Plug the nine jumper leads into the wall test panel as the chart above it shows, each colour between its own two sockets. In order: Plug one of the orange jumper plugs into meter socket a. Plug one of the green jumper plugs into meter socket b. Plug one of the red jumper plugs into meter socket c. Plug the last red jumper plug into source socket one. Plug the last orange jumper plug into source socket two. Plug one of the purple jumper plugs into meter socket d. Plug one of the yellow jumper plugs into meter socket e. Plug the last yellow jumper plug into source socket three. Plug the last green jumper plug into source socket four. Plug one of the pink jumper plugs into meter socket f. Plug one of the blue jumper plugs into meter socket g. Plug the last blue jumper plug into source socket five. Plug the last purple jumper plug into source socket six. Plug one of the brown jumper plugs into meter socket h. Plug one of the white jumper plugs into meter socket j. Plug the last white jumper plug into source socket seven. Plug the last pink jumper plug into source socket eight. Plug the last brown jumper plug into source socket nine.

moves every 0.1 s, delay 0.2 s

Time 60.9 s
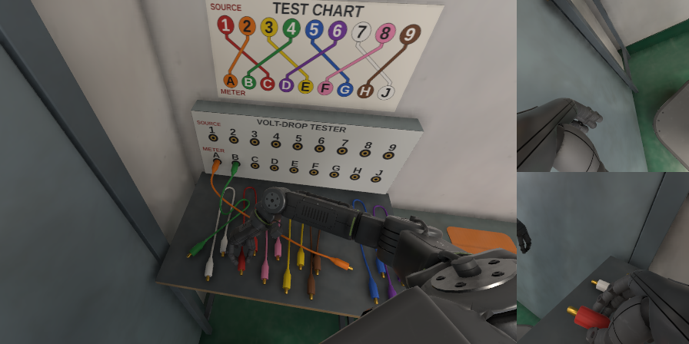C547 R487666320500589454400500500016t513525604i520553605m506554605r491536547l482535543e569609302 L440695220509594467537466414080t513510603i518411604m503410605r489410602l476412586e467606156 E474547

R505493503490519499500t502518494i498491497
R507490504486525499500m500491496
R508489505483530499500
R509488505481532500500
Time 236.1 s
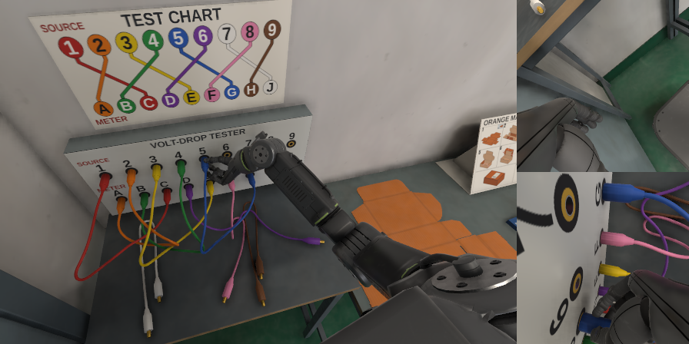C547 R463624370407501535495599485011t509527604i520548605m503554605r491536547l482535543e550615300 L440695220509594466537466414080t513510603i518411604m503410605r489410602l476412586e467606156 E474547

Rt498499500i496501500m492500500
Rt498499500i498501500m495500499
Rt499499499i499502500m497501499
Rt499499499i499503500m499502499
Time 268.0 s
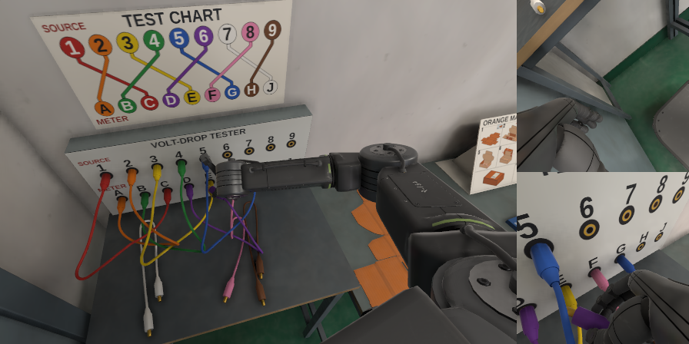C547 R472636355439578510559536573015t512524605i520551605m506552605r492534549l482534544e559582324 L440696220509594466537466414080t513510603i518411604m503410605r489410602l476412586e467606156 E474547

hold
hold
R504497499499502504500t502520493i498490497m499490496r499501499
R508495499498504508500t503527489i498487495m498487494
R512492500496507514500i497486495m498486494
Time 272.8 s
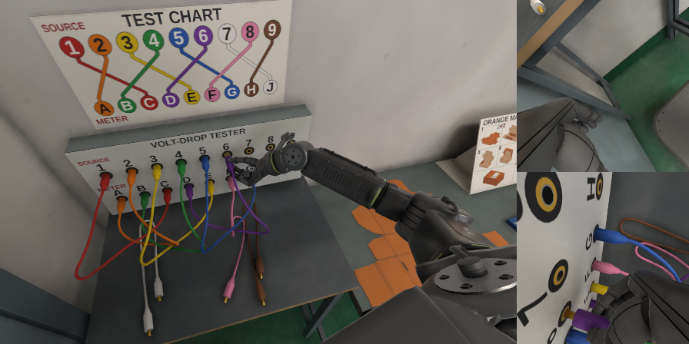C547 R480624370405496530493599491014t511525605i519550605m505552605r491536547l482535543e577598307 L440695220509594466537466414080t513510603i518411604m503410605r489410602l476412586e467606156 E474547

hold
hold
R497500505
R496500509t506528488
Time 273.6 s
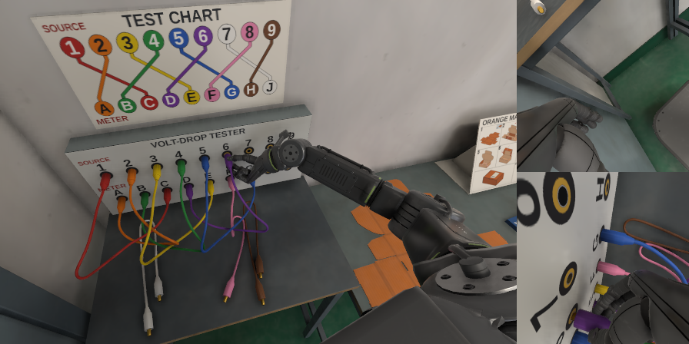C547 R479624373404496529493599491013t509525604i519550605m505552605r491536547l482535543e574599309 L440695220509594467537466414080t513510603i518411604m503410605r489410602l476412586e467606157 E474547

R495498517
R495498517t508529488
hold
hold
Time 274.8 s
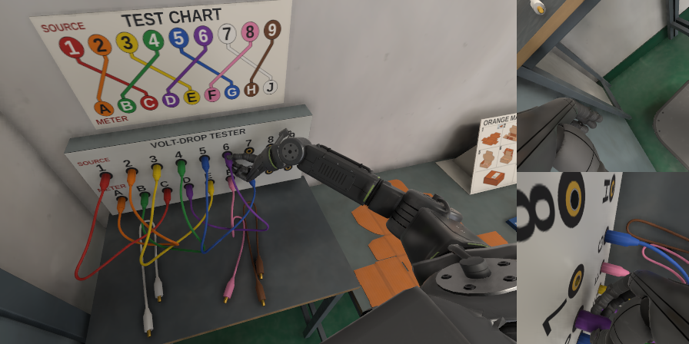C547 R479624374405496530493599492013t508525604i521549605m506552605r491536547l482535543e574599308 L440695220509594466537466414080t513510603i518411604m503410605r489410602l476412586e467606156 E474547

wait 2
Rt502513496i498494498m499493497
Rt500499500i500499500m500499500
Rt500499500i500501500m500501500
Rt500499500i500502500m500502500
Rt500499499m500502499
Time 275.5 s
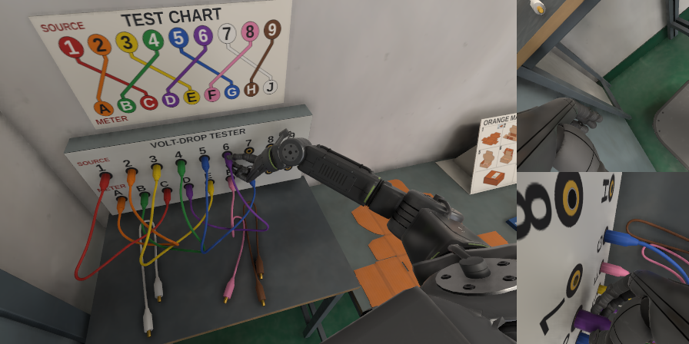C547 R479624373405496530493599492017t508523604i521550605m506553606r491536547l482535543e574599308 L440695220509594466537466414080t513510603i518411604m503410605r489410602l476412586e467606156 E474547

Rt500498500i500502500m500503500
Rt501494500i500509500m500506500r500498502l500500501
Rt503496501i499508500m499505500r500499503l500499504
Rr500499506
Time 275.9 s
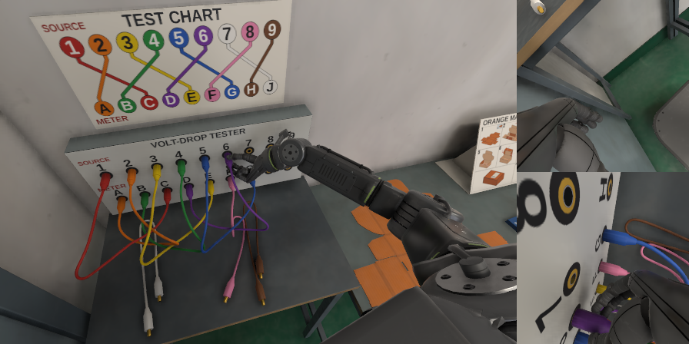C547 R479624373405496530493599492023t509520604i521554605m506557606r491536548l482535543e574599308 L440695220509594467537466414080t513510603i518411604m503410605r489410602l476412586e467606156 E474547

Rt503500500r500499505l500499502
R504498499r500500503l500500501
R511496499r500500502l500500501e510493499
R519487499
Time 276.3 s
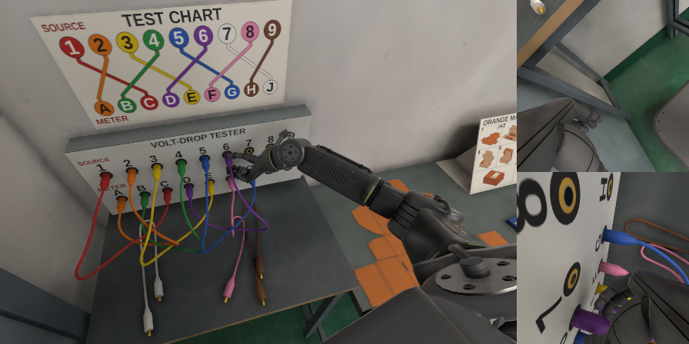C547 R479624373405496530493599492029t512518605i520560605m505560606r492534554l481533547e574599308 L440695220509594466537466414080t513510603i518411604m503410605r489410602l476412586e467606156 E474547

R525473499l501500501
R525456499505494499500r500499501l501500501
R522441501513483498500l500500501
R517430502520474498500l500500501
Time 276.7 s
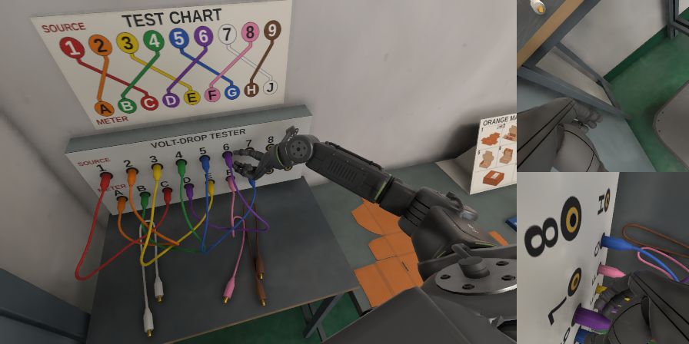C547 R485618373404496529493599492030t512518604i520560605m505561606r492534555l482534548e580595308 L440696220509594466537466414080t513510603i518411604m503410605r489410602l476412586e467606156 E474547

R512422501525468498500l500500501
R509422496527466500500
R507427489529465501500
R507439478530465503500
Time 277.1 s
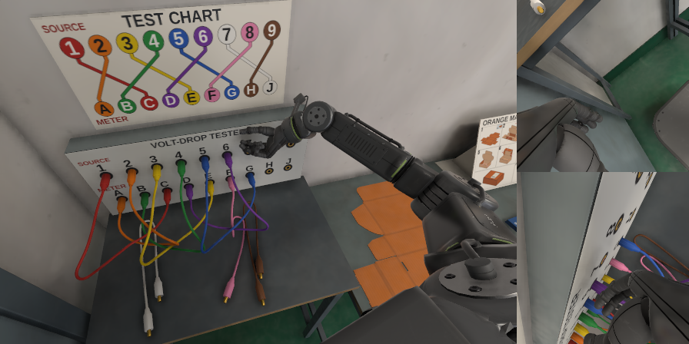C547 R490597373400495500495599513029t512518604i520560605m505560606r492533555l482533549e582587312 L440696220509594466537466414080t513510603i518411604m503410605r489410602l476412586e467606156 E474547

R508454468531465504500e506485504
R509470457531466505500e515486497
R510485448531466506500e521491490
R511499439531466506500
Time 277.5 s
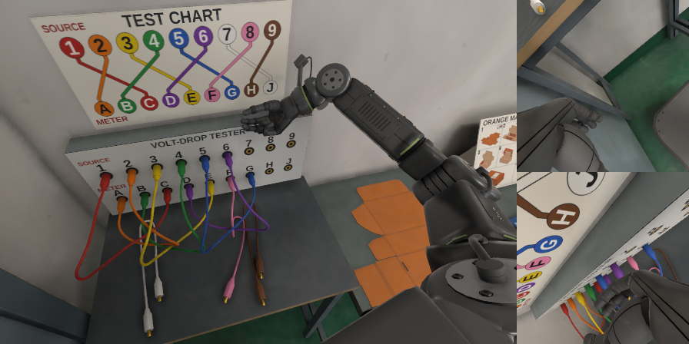C547 R492581364407498463483590540029t512518604i520560605m505560606r492533555l482533549e584582314 L440696220509594466537466414080t513510603i518411604m503410605r489410602l476412586e467606156 E474547

R511511432531466507500
R511519428532467507500
R510525428532467507500
R510529431531467507500
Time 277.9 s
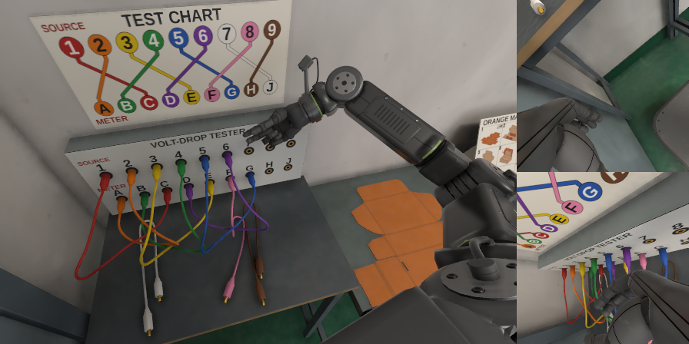C547 R496582344425510435460572557029t512518604i520560605m505560606r492533555l482533549e591581308 L440695220509594466537466414080t513510603i518411604m503410605r489410602l476412586e467606156 E474547

R509533435531467507500
R509535439530466507500
R509537442530466508500
R509539447530466508500
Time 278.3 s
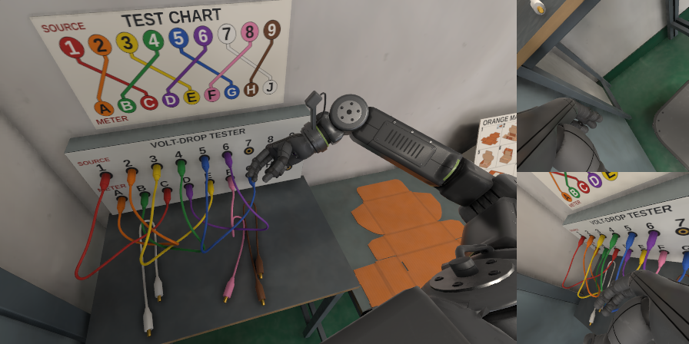C547 R500592324449530420435548559029t512518604i520560605m505560606r492533555l482533549e598582301 L440695220509594467537466414080t513510603i518411604m503410605r489410602l476412586e467606156 E474547

R508542450530465508500
R507544454529465508500
R506546459528465508500
R504548466527465508500e494514496
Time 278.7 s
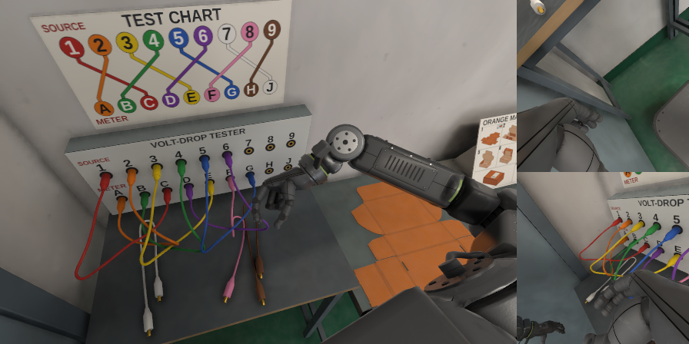C547 R504605308475553419413524543029t512518604i520560605m505560606r492533555l482533549e599586297 L440695220509594467537466414080t513510603i518411604m503410605r489410602l476412586e467606156 E474547

R502550473527464508500e490514501
R498553482526463509500e484514508
R495556490525463509500e479513514
R490560500523465509500e473515518
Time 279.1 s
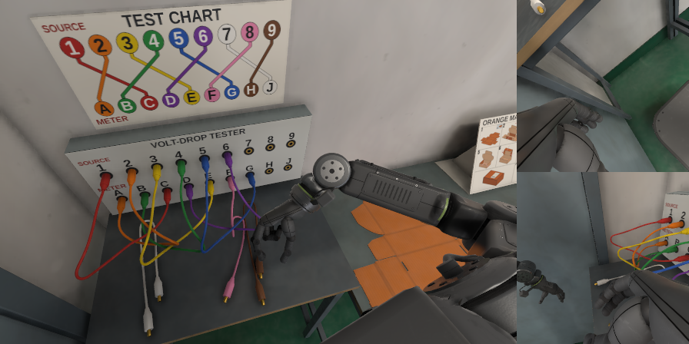C547 R506622299498574432401508512029t512518604i520560605m505560606r492533555l482533549e597591296 L440696220509594467537466414080t513510603i518411604m503410605r489410602l476412586e467606157 E474547

R487565511519471507500e468516519
R484567520514479505500e464522515
R482565527e461525511
R483557528504494501500
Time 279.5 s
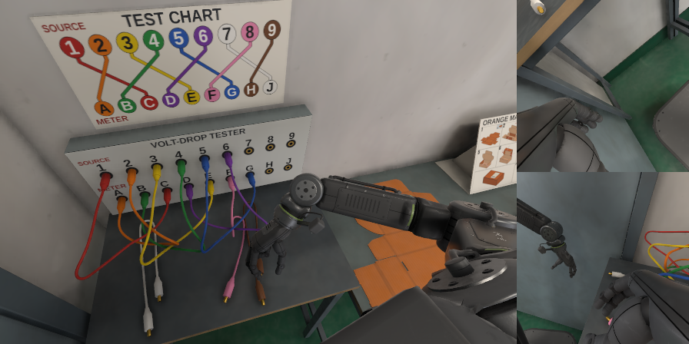C547 R503641302510586450402500480029t512518604i520560605m505560606r492533555l482533549e588596301 L440695220509594467537466414080t513510603i518411604m503410605r489410602l476412586e467606156 E474547

R484547526
R488534519e475512506
R492520512
hold
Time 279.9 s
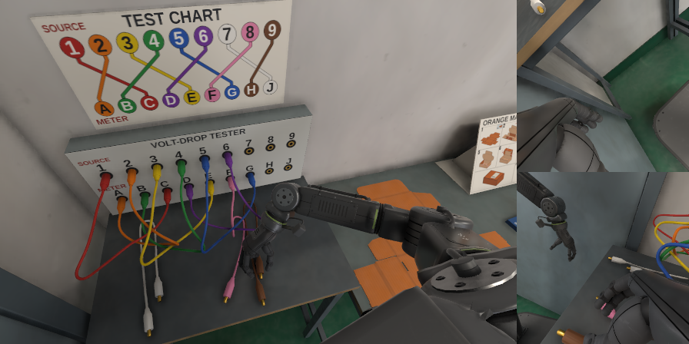C547 R498658310512588453403500474029t512518604i520560605m505560606r492533555l482533549e577603303 L440696220509594467537466414080t513510603i518411604m503410605r489410602l476412586e467606156 E474547

hold
R500500500
R500499499501500500500
hold
hold
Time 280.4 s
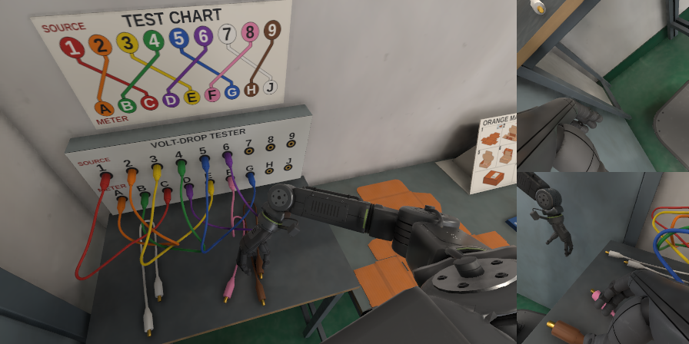C547 R497660312512588454403500475029t512518604i520560605m505560606r492533555l482533549e575603304 L440696220509594467537466414080t513510603i518411604m503410605r489410602l476412586e467606156 E474547

R501508495
R503516490
R504525485
R505529482
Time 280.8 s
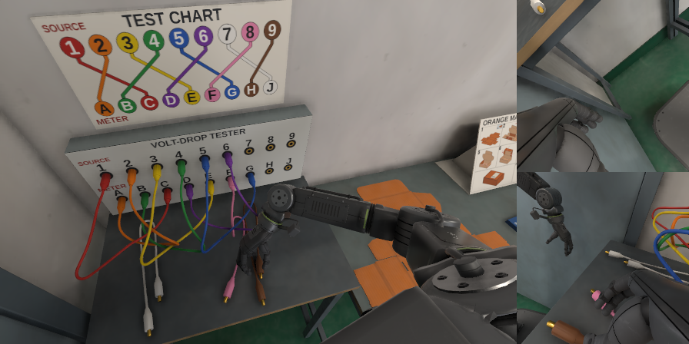C547 R497661311512588454403500475029t512518604i520560605m505560606r492533555l482533549e575604303 L440696220509594467537466414080t513510603i518411604m503410605r489410602l476412586e467606156 E474547

R505530482
R504527484
R503522487
R502516490
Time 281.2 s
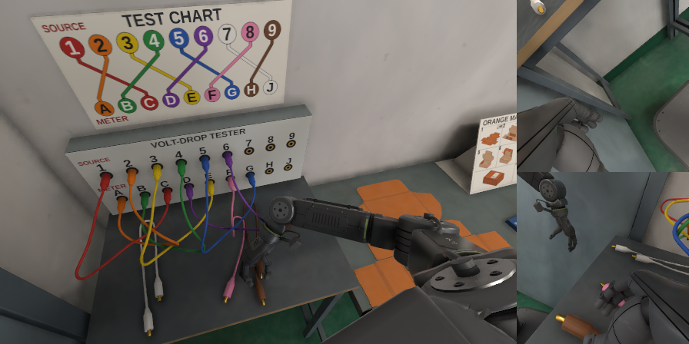C547 R499670306512588454403500475029t512518604i520560605m505560606r492533555l482533549e575607300 L440696220509594467537466414080t513510603i518411604m503410605r489410602l476412586e467606156 E474547

R501510494
hold
hold
hold
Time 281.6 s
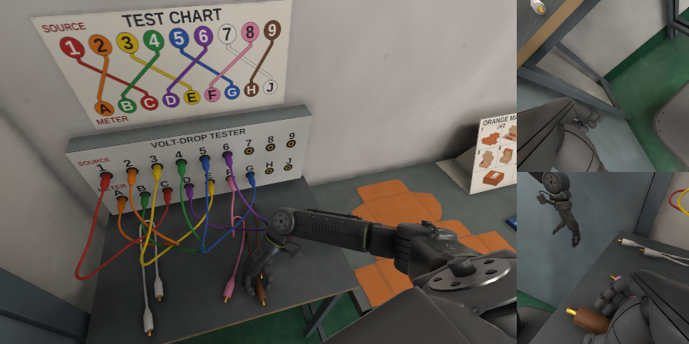C547 R499675303512588454403500475029t512518604i520560605m505560606r492533555l482533549e575608299 L440696220509594467537466414080t513510603i518411604m503410605r489410602l476412586e467606156 E474547

Rt500505500i500494500m500494500l501499501
Rt500511500i500489500m500489500
R501499499t500504499i500498499m500498499
Rt501509498i499496499m499495499r500501498l500500498
Rt501514496i499495498m499494497r500500497
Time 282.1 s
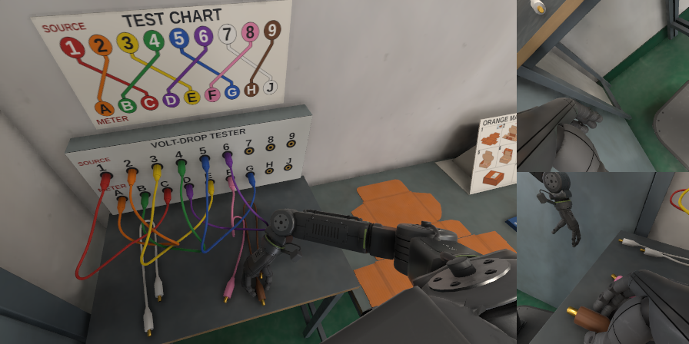C547 R499675303512588454403500475018t512524605i520554606m506554606r492533556l482533550e575608299 L440696220509594467537466414080t513510603i518411604m503410605r489410602l476412586e467606157 E474547

Rt501509498i499495499m500495498
R499498500i499495499m500495498r500500498l501500498
R499496500r500500498
R499492500r500500498l501500498
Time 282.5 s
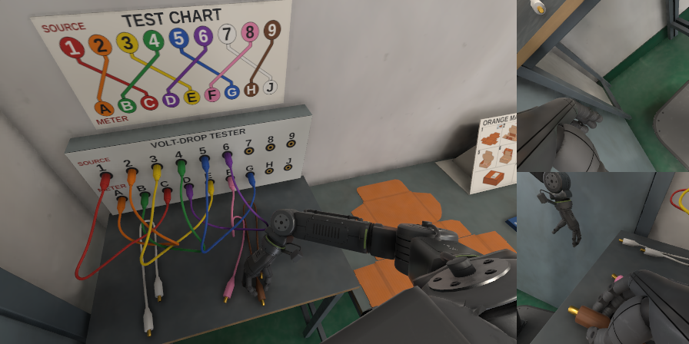C547 R499675303512588454403500475016t513526604i520554605m505554605r492533553l482533548e575608298 L440696220509594467537466414080t513510603i518411604m503410605r489410602l476412586e467606156 E474547

R500486499r500500498l500500498
R500480499
R500476499r500500498l500500498
R500480499
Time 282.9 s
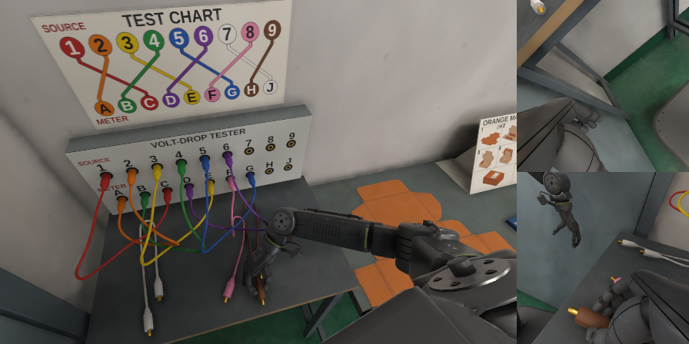C547 R499672303512588455403500475016t513525604i519553605m505554605r492533551l483533546e576607299 L440696220509594467537466414080t513510603i518411604m503410605r489410602l476412586e467606156 E474547

hold
Rt500509498i500496499m500496499r500501499l500501499
hold
hold
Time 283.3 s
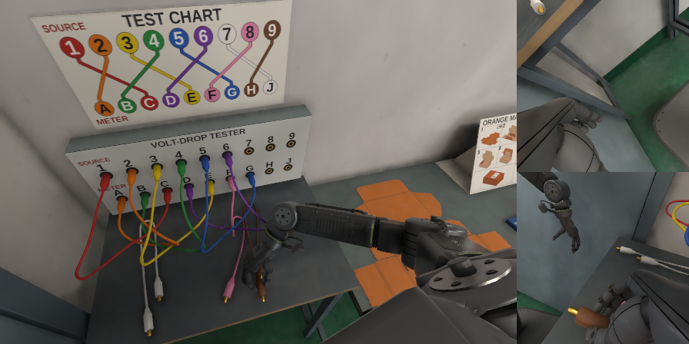C547 R499667303512588455403500475016t513525604i519553605m505554605r492533549l482533544e578605300 L440696220509594467537466414080t513510603i518411604m503410605r489410602l476412586e467606156 E474547

hold
R506493495497505498500t501511497i499495499m500494498r500501499l500501499
R513486490493510495500t502516494i499493497m499492496
R523478485489518491500t502517494i499492497
